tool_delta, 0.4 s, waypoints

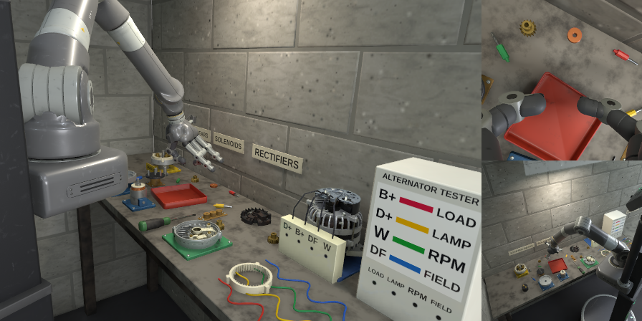R -172 356 1255, 23 94 25, 87 -8 -49, 36, tips 0 -31 158, 30 122 159, 0 28 160, -30 122 159. Base. Camera 472, 1 26 97, 100 -5 0

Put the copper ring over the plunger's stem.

R576524539480516544501t500499500i500504497m500500500r500504497 B500500500
